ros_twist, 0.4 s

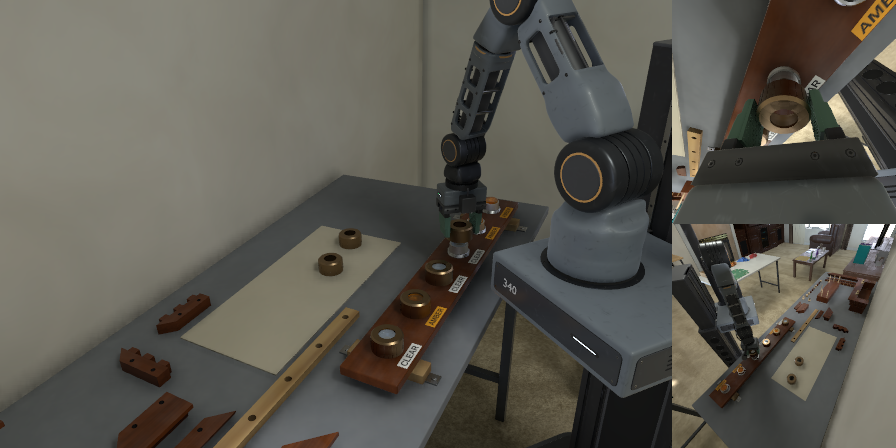R 93 -341 906, 0 0 -100, -98 20 0, 57. Base. Camera 705 584 1474, -29 -85 -45, -93 36 -6

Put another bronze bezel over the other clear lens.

twist: {linear: {x: 0.000, y: 0.000, z: -0.064}, angular: {x: 0.00, y: 0.00, z: 0.00}}
gripper: {position: 0.051}
cmd_vel: {linear: {x: 0.000, y: 0.000}, angular: {z: 0.000}}
